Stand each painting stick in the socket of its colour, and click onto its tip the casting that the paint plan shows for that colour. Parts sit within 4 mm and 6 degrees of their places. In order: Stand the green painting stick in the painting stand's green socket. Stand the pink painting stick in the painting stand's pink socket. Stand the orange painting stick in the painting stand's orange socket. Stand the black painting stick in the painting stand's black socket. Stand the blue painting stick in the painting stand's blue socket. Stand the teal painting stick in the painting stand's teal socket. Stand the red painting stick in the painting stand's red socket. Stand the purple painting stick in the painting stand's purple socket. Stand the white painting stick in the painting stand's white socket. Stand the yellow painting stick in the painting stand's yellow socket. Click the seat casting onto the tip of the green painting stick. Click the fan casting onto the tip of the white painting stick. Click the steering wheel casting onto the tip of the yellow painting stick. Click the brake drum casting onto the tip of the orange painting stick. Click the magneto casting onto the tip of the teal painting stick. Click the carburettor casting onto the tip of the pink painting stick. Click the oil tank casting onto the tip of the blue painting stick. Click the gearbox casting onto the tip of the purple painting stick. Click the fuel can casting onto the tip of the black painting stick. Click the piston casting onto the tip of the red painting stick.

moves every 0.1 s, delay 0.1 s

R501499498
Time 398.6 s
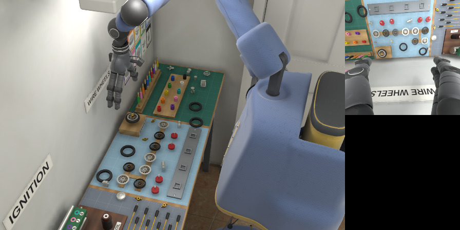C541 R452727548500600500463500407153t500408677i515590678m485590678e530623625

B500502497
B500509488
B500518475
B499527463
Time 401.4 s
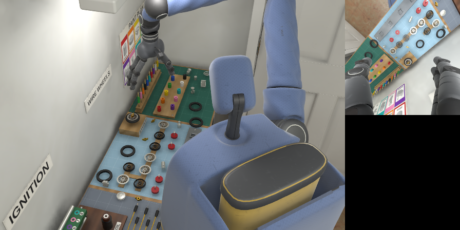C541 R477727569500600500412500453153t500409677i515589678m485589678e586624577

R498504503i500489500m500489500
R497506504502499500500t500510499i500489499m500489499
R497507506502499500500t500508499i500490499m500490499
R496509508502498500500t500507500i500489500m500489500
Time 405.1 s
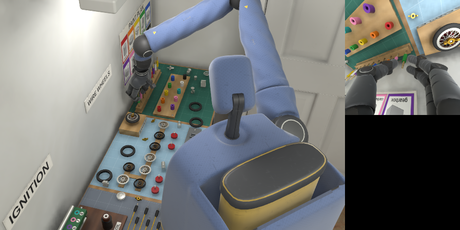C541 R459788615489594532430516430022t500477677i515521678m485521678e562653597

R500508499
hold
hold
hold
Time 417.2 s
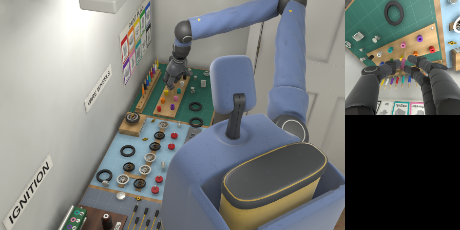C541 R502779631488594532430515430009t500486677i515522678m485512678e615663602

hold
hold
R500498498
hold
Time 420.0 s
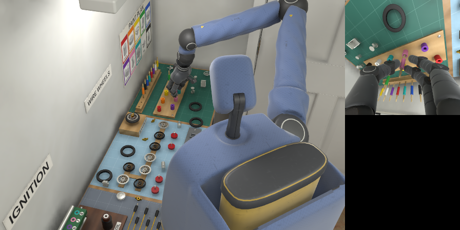C541 R504789632488594531430514430016t500482677i515525678m485516679e615669605

R500496499i500501500
R500485499t500497500i500497500e504493496
R498471499i500495500e504486493
R492460499m500500499e500481491
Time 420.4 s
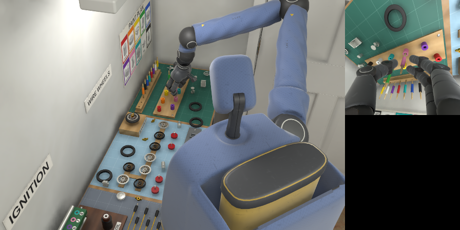C541 R504783632487594531430514430024t500477677i515524678m485522679e616665603

R484458499i500497500e491481493
R467473500e471486499
R452491501e453494505
R444502501501500499500e444500507
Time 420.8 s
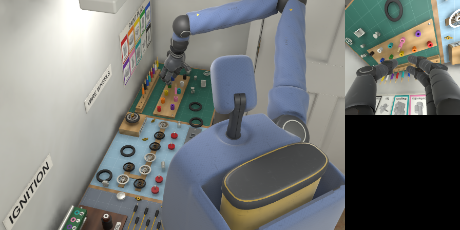C541 R491772632488594531430514430022t500477677i515522678m485521678e604658602

R444503501e445502505
R446504500e446504503
R450507500e450508503
R466521500e464516506
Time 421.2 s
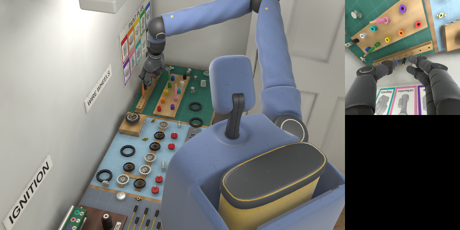C541 R468775633489594532430515430022t500477677i515522678m485521678e580659603

R483534500
R495536499
R500528499
R500515498
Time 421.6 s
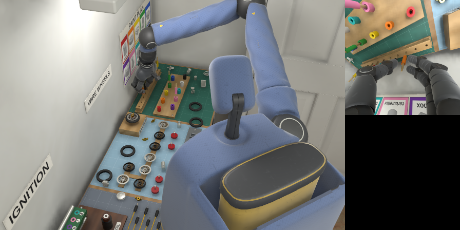C541 R464789633488594532430515430022t500477677i515522678m485521678e574667606

hold
hold
hold
R500499499
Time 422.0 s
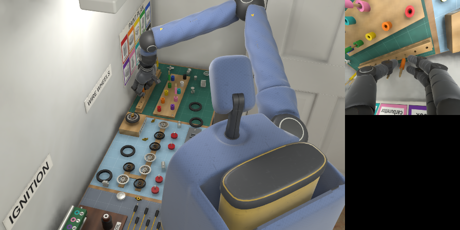C541 R463791633488594532430515430022t500477677i515522678m485521678e573668607

hold
R500499499
R501499499
hold
hold
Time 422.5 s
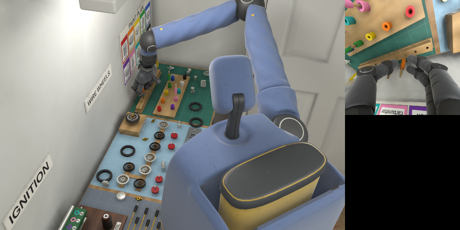C541 R464791633488594532430515430022t500477677i515522678m485521678e574668607

hold
Rt500509499m500491500
hold
Rt500507500
Rm500497500
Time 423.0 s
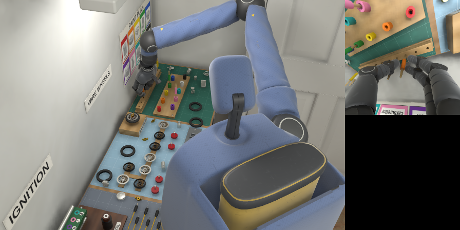C541 R464791633488594532430515430011t500485676i515522678m485514678e574668607

Rm500498500
Rt500502500m500497500
Rt500503500m500496500
Rt500504499m500495499
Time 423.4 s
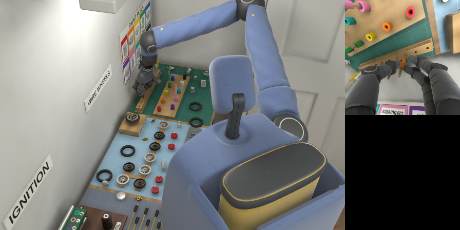C541 R464791633488594532430515430010t500486677i515522678m485513679e574668607

Rm500495499
Rt500503498m500495498
R499499499
hold
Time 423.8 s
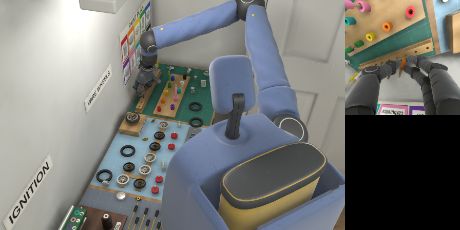C541 R464791633488594532430515430009t500486677i515522678m485512679e574668607

hold
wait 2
R500498498
hold
hold
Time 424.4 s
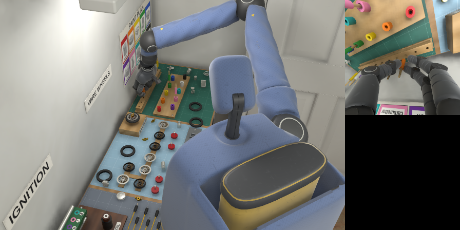C541 R464791633488594532430515430009t500486677i515522678m485512679e574668607

R499498499
hold
R499493499
R500484499e500492497
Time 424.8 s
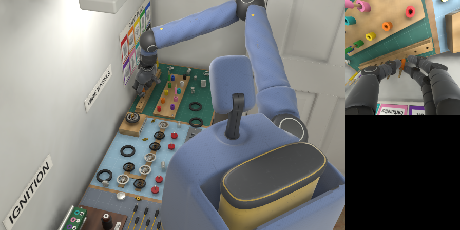C541 R464790633488594532430515430009t500486677i515522678m485512679e574668606

R502476498
R505473496
R516477495
R531484494
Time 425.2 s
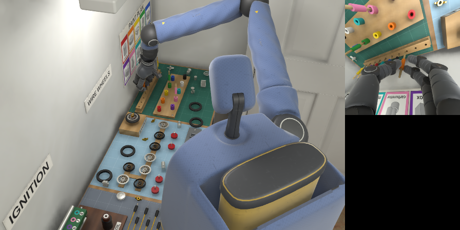C541 R467780632488594532430515430009t500486676i515522678m485512679e579662604

R542492492500500499500e539495498
R544495491e541495497
R537500491
R524506494
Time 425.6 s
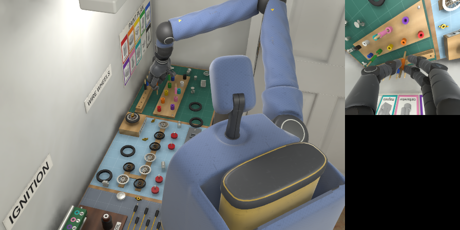C541 R485778629488594533430515430009t500486676i515522678m485512679e596660603

R512510496
R504505498
hold
hold
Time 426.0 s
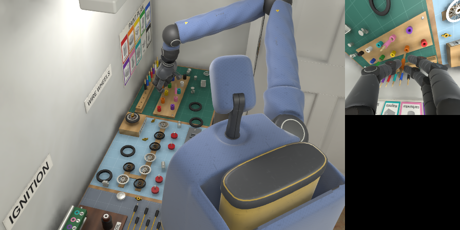C541 R488781628488594532430515430009t500486676i515522678m485512679e598662604

R500498498
hold
hold
R499501497501500501500
R499503496501500502500
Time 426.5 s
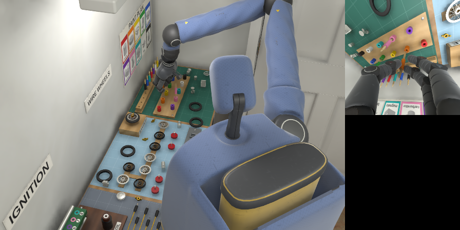C541 R488781628488594532430515430009t500486676i515522678m485512679e599662604

R500503497
R500502498
R500502499
R500502499
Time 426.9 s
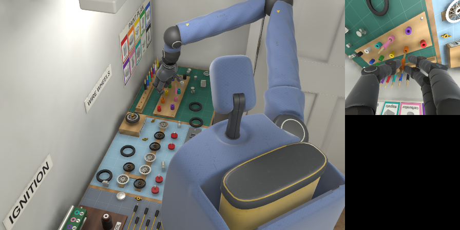C541 R488783628487594533430515430009t500486676i515522678m485512679e599663605

R500503499
R500503499
hold
hold
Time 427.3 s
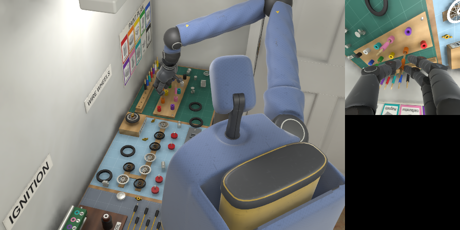C541 R488785628487594533430515430009t500486676i515522678m485512679e599664605

R499499498
hold
hold
hold
R500503499
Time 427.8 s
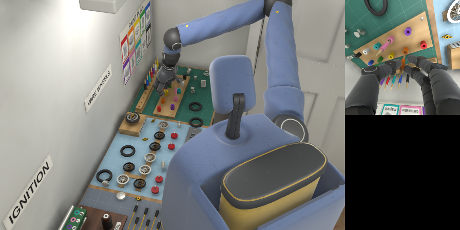C541 R488785628487594533430515430009t500486676i515522678m485512679e599664605

R500508499
R500510499
R499509499e498506503
R499504498
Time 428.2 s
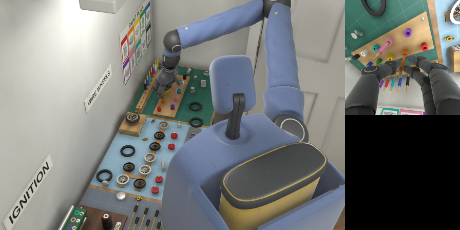C541 R488789628487594533430515430009t500486676i515522678m485512679e598666606

hold
hold
hold
Rt500500501m500500499
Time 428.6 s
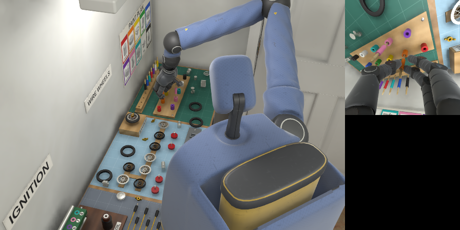C541 R488790628487594533430515430009t500486676i515522678m485512679e598666606

Rt500501500m500499500
Rt500499500i500502500m500501500
Rt500497499i500503500m500502500
Rt500496500i500505500m500504500
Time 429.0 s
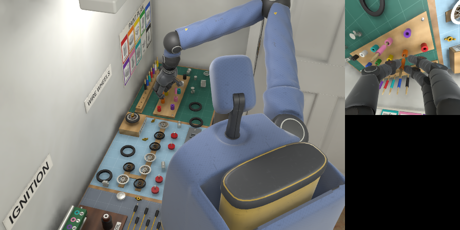C541 R488789628487594533430515430013t500484677i515524678m485514679e598666606

Rt500493500i500505500m500509500
Rt500494500i500502500m500507500
R500497499i500498500
R500487499i500495500
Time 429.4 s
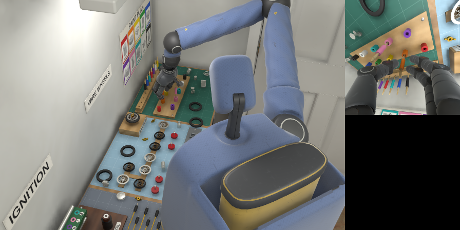C541 R488789628487594533430515430024t500477677i515525678m485522679e598666606

R499474499
R495462501e503483492
R490461505e497481491
R477476513
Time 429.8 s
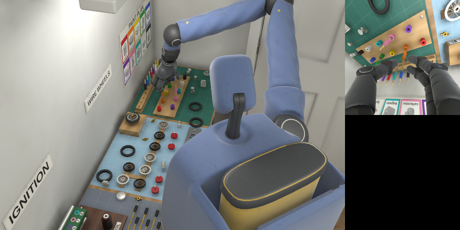C541 R486776629486593533430515430023t500477677i515522678m485522679e599659603

R464496521500500499500
R457508526
R459513524500500499500e457512505
R472520516e466514505
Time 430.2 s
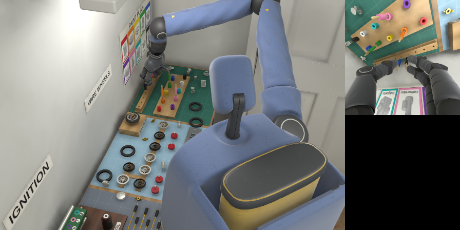C541 R470778639488594532430515430023t500477677i515522678m485522679e582662604

R485527507
R495529502
R500525500
R501514499500500500500
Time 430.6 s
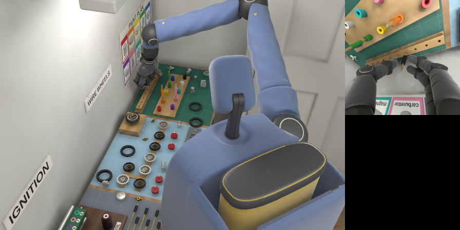C541 R466790642488594532430515430023t500477677i515522678m485522679e576669607

R500504498
hold
hold
Rt500509500m500491499
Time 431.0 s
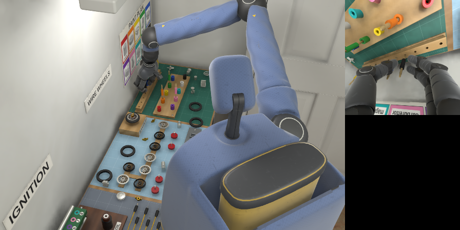C541 R466791641488594532430515430023t500477677i515522678m485522679e576669607

hold
hold
hold
Rm500497500
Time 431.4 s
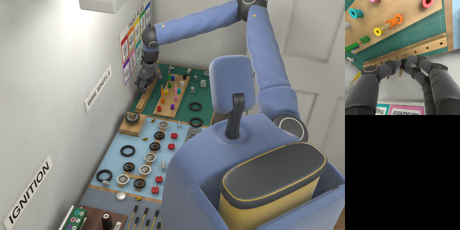C541 R466791641488594532430515430010t500485677i515522678m485514678e576669607

Rt500502500m500496500
Rm500495500
Rm500495500
Rt500503499m500495499
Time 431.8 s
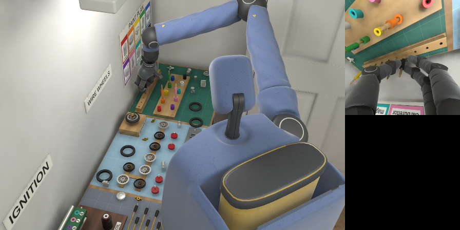C541 R466791641488594532430515430010t500485677i515522678m485512679e576669607

Rt500503498m500495498
hold
hold
R499488499
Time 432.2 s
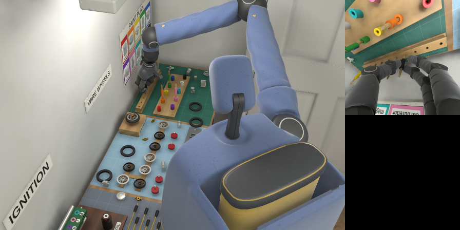C541 R466791641488594532430515430009t500485677i515522678m485512679e576669607

R500477500e503489496
R504470503e507486495
R511471507e513489496
R522478518e523494498
